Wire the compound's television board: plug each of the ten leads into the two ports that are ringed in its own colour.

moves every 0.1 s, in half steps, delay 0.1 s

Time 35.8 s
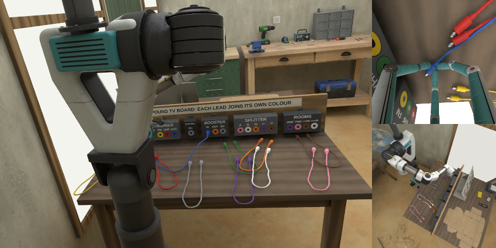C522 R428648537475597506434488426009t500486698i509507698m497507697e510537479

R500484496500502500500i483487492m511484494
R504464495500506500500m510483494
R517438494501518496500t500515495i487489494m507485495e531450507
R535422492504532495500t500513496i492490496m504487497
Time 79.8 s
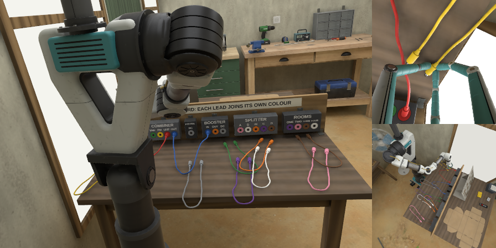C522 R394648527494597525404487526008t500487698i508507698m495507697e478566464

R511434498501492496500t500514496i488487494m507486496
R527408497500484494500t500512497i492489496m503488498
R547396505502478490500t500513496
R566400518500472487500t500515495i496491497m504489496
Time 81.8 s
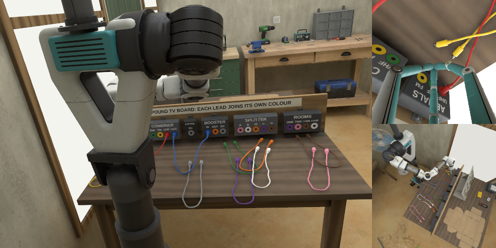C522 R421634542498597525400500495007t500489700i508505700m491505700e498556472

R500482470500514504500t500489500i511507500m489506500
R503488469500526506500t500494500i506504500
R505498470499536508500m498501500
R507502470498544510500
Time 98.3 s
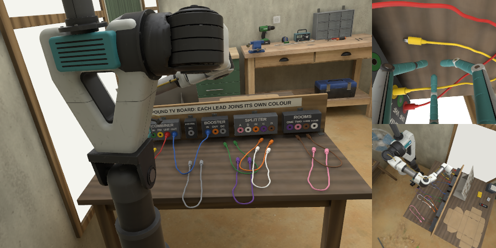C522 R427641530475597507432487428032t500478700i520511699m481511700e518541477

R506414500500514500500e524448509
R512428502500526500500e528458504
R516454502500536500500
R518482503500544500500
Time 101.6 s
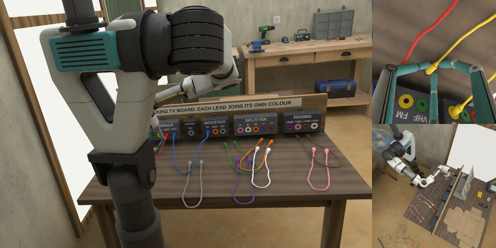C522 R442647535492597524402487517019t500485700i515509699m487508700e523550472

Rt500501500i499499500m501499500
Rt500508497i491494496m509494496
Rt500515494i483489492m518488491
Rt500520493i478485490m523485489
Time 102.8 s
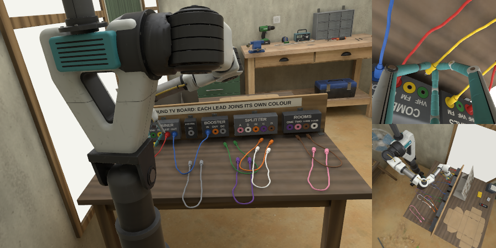C522 R443638535494597525401492507010t500486699i509507698m494506697e524544474

R537478522500474487500t500517494i494490497m503487497
R529490526499482491500
R515496518
Rt500518494i495489497m502487497
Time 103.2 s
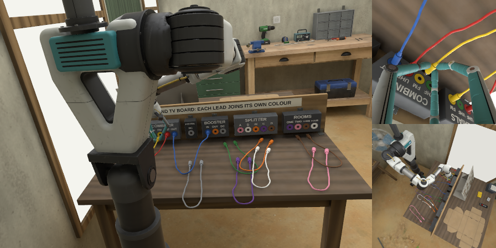C522 R449635538498597524400499493010t500485699i509507698m493506698e526537476

R499498504501498498500
hold
R498498499
Rt500517494i496488496
R498498499
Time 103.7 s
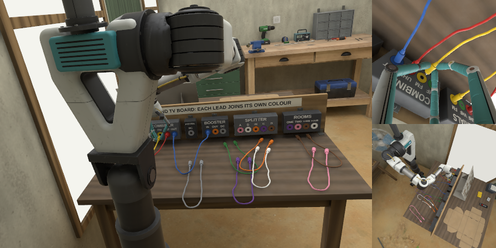C522 R449635539498597525400500492010t500485699i509507698m493506698e526537476

R498498506
R498498512502498501500m501488498
R497498518
R501498522504498500500
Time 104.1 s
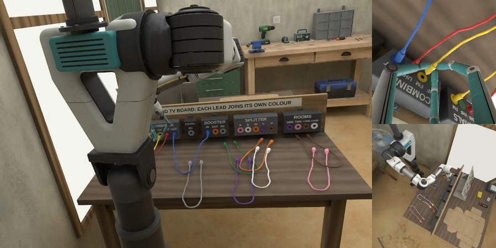C522 R449634540498597525400500491010t500485699i509506698m493506698e525537476

R500498517509500499500
R500498511518500498500
R499498504525500496500
R499496502532500495500i495487496m502487497e516510491
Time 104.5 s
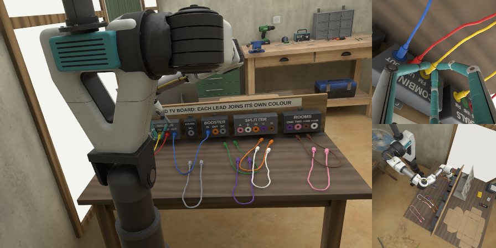C522 R449635543498596528400501491010t500485699i509506698m493505698e525537476

R499496504531500497500t500520493i492485495m504485496
R499496504525500496500t500522492i490484494m506483495
Ri488484493m507483494
R498496506509500499500
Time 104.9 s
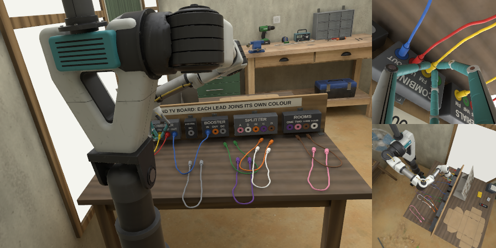C522 R450634543500591542400504491010t500485699i510506698m494505698e527539474

Rm506482494
hold
hold
hold
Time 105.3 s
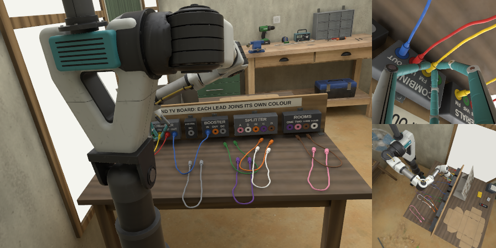C522 R450634544500589545400504491010t500485699i510506698m494505698e528540474

R500494506503502499500t500531486i482479489m513478490
R498492510503506499500t500533485i480478488m514477489
R498492512t501530487m514476489
R499494515502506501500
hold
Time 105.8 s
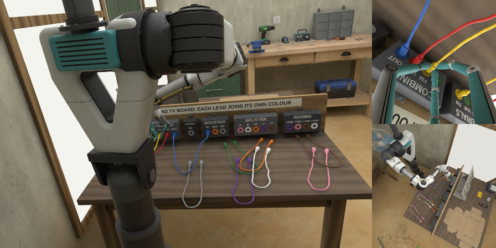C522 R449634544501589545400505494009t500486698i510506698m494505698e527540474

R501494513503504499500
R499494508t501529488m512475489
R499494502
hold
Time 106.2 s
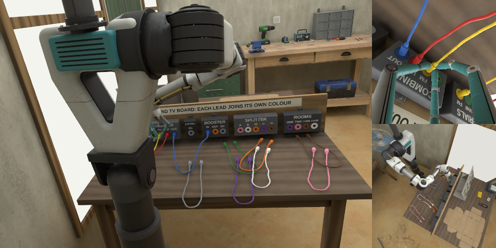C522 R449634544502589545400504495009t500486698i510506698m494505698e526541475

hold
R499494502502500501500t501529487i482478488m511475489
hold
hold
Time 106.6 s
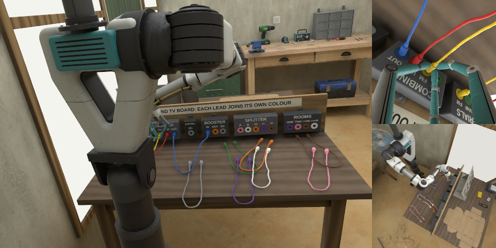C522 R449634544502589545400505495009t500486698i509506697m494505698e526541474

Rt501530488i483478490
R501496503t501523492i485486493m512487493
R500498500t500508498i496494498m503494498
R498498499t500499500i501500500m499500500
Rt500498500m498500500
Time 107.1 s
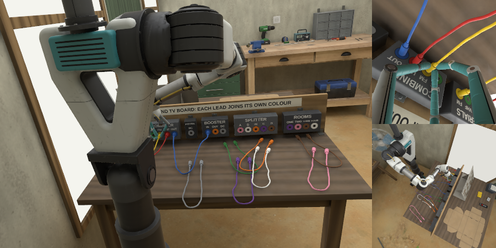C522 R449634544502589545400504495010t500485699i510506698m494505698e527541474

Rt500498499i501500499m497501500
R497498497496496499500t500498499i501500499m497501500
R498498495491490497500t500498500i502501500m497501500
R498498493481482493500m498501500
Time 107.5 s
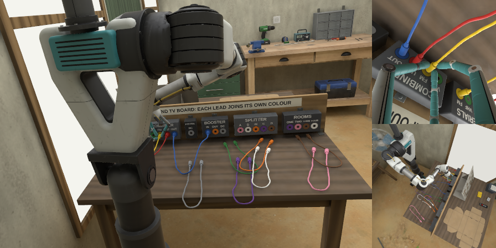C522 R449634544502589545400504495015t500482698i511507697m491506698e527541474

R498498493473476492500t500500501
R499498491467472490500t500502500
R499498491465468491500
R500498489467470492500
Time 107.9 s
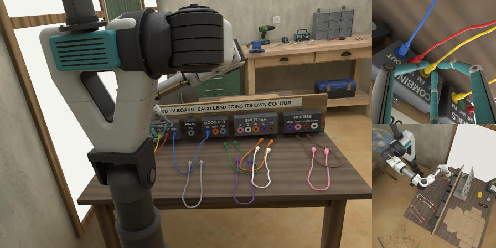C522 R449635542501594535402507484018t500482699i513508698m489507698e525537476

R499498491469474493500t500499501i503500501m495503501
R497498490477480494500t500498501i506501502m494503501
R498498493482486496500t500497501i508501502
R498498495491490497500i507501502m497501500e485492505
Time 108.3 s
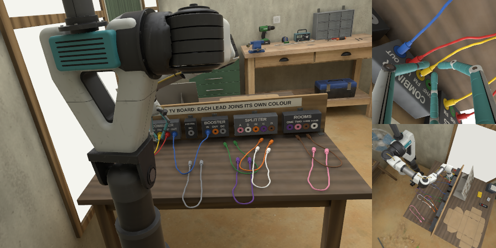C522 R450635540501598519405507468021t500482699i513509698m486509699e521533478

Ri507501502m498500500
R499498497
Ri505501501
hold
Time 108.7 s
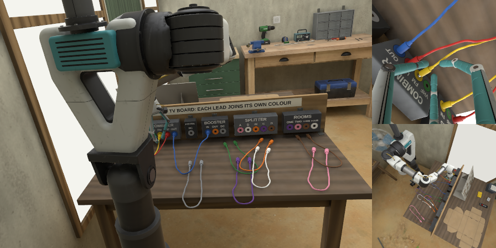C522 R450635539501599515407507464028t500480699i518510700m482510699e519532479

hold
R499502497498500499500i502500500
R501506498t500503500i498499500m502499500
R501508498t500505500i495498500m503498501
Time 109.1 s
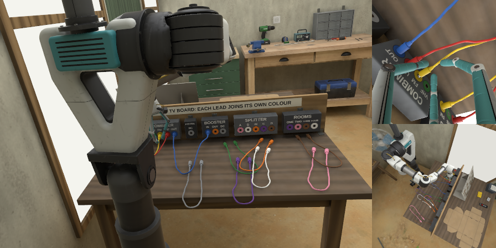C522 R450635539502599514407507464029t500480699i520511700m482510699e519532479

Rt500505500i495498500m503498501
Rt500505500i495497500m504498500
Rt500505500i494496499m505497500
Rt500505500m505497500
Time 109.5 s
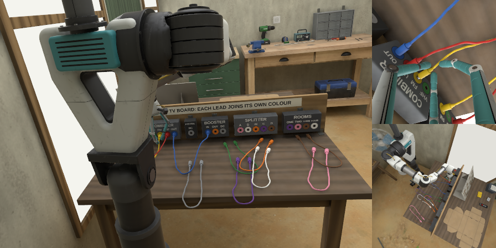C522 R450636539502599514407506464019t500487699i516510700m487507700e519533479

Rt500505500i494496499m505498500
Rt500501500i494496499m505497500
Rt500499500i494496499m505497500
Rt500505498i493495497m505497498
Rt500512496i486491494m512493494
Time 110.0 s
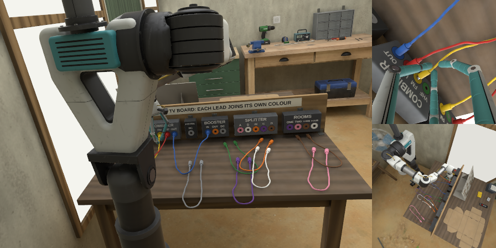C522 R450636539502599514407506464012t500489700i515509701m492505700e519533479

Rt500518494i479488491m518489491
Rt500517494i479488491m518488491
hold
hold
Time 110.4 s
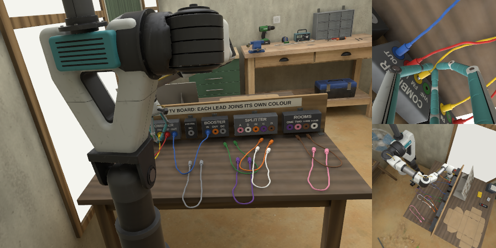C522 R450636539502599514407507464005t500492699i509507698m495506699e519533479

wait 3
R496496500
R496494500
R496490500
R496490505
R497488509
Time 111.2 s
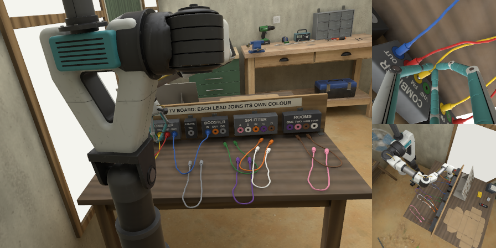C522 R450636539502599513407506464005t500492699i509507698m495506699e519532479

R498490516
R500490523
R500492528
R503492533
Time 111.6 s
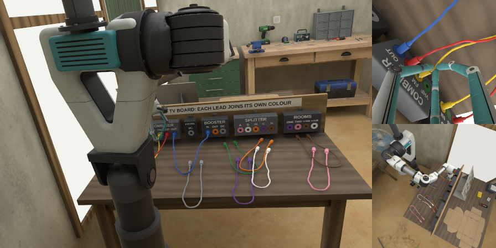C522 R450635540502599513407506464005t500493699i509508699m495507699e518532479

R503492537
R504492540
R502490541
R501490543
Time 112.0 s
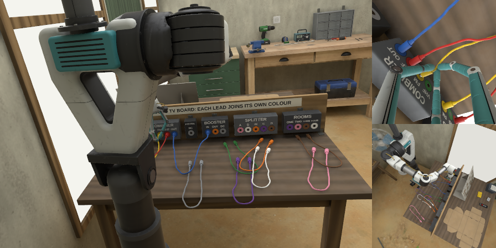C522 R450635541502599512407506464006t500496698i510510699m497510699e516533479

R499490542
R497490544
R497490544
R498490540
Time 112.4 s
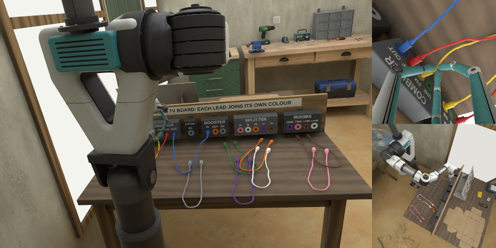C522 R450635541502599510407506464007t500496698i510511699m497511699e514533479

R499492521
R500496500e529488498
R500496496
hold
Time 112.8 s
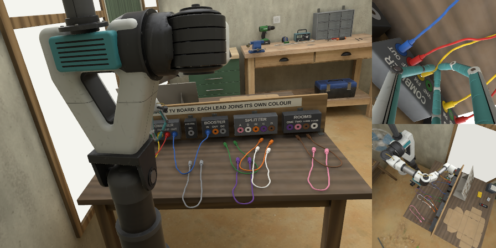C522 R450635541502599512407506464007t500496698i510511699m497510699e515533479

hold
hold
hold
hold
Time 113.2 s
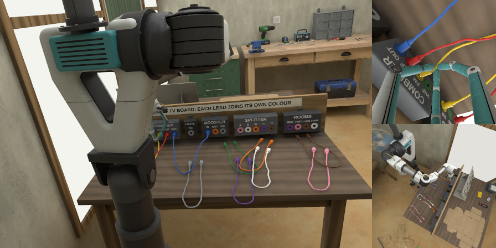C522 R450635541502599513407506464006t500494698i510509699m496509699e517532479

R504496501
R506496502
R508494507
R509494516
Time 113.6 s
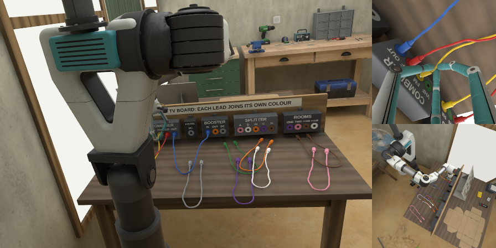C522 R450635540502599513407506464006t500494698i510509699m496509699e518532479

R508492524
R509492529
R508492535
R507490539
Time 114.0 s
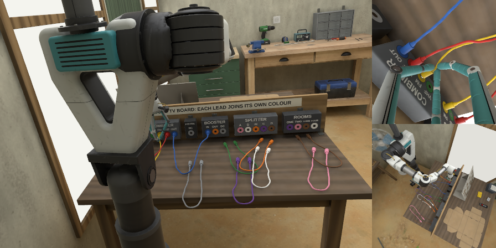C522 R451635541502599512407506464007t500495698i511509699m498510699e518532479

R503492537
R503492537
R501492539
R500492540
